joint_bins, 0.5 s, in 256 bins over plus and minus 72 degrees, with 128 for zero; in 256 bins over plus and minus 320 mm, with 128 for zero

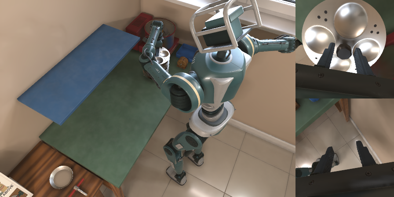R joints 99 125 -136 132 -132 47 29, 226 -443 98, 35 -4 -94, -13 -99 -1, 51. L joints 78 -12 -77 48 71 -94 -63, 517 -101 211, 0 0 -100, 86 -51 0, 44. Torso joints 470. Base. Camera -276 744 1242, 43 -41 -80, -70 -72 0

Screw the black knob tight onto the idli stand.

128 128 128 128 128 128 128 118 125 127 135 128 120 125 199 102 128 128 128 128
